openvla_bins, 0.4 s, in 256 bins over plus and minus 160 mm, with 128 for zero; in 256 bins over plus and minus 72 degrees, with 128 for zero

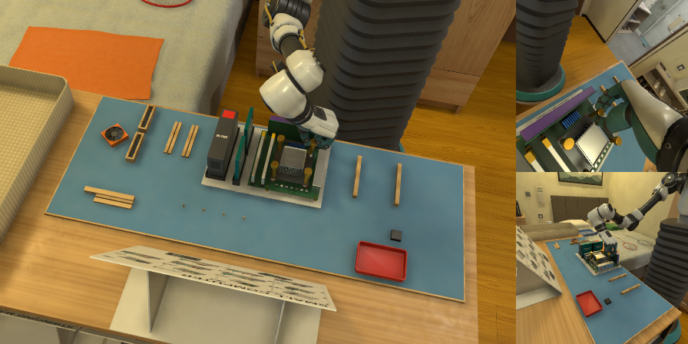R 131 -73 1269, -7 56 83, 98 -12 17, 11, tips 15 33 124, 23 58 125, 7 60 125, -10 42 59, -21 40 53. Base. Camera 1113, 5 -55 -83

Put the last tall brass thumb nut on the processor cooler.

128 129 130 128 128 128 0 128 128 128 128 128 128 128 128 128 128 128 128 128 128 128 128 128 128
